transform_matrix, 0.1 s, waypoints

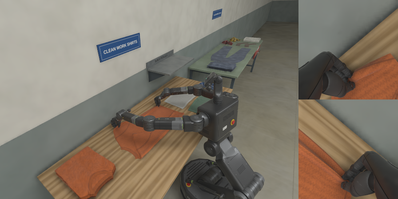R 693 55 17, 2 1 -100, 96 27 2, 0, tips 15 35 125, 21 48 125, 4 50 126, -13 47 122, -28 49 110. L 678 550 16, 3 0 -100, -98 -20 -3, 0, tips 14 -36 125, 21 -51 125, 4 -49 126, -13 -47 122, -27 -49 109. Base. Camera -501 1002 1045, 69 -49 -53, -60 -80 -5
right matrix: -0.271 0.962 0.021 0.693 0.963 0.271 0.007 0.055 0.001 0.023 -1.000 0.017; gripper: 0.000; thumb: 0.015 0.035 0.125; index: 0.021 0.048 0.125; middle: 0.004 0.050 0.126; ring: -0.013 0.047 0.122; little: -0.028 0.049 0.110
left matrix: 0.200 -0.979 0.026 0.678 -0.980 -0.200 0.004 0.550 0.002 -0.026 -1.000 0.016; gripper: 0.000; thumb: 0.014 -0.036 0.125; index: 0.021 -0.051 0.125; middle: 0.004 -0.049 0.126; ring: -0.013 -0.047 0.122; little: -0.027 -0.049 0.109
base: 0.000 0.000 0.000

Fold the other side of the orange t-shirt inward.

right matrix: -0.263 0.964 0.026 0.691 0.965 0.263 0.009 0.054 0.002 0.027 -1.000 0.015; thumb: 0.015 0.049 0.120; index: 0.021 0.043 0.123; middle: 0.005 0.045 0.124; ring: -0.013 0.048 0.122; little: -0.028 0.050 0.109
left matrix: 0.202 -0.979 0.026 0.674 -0.979 -0.202 0.008 0.549 -0.002 -0.028 -1.000 0.013; thumb: 0.016 -0.050 0.121; index: 0.020 -0.045 0.124; middle: 0.004 -0.045 0.124; little: -0.028 -0.049 0.110
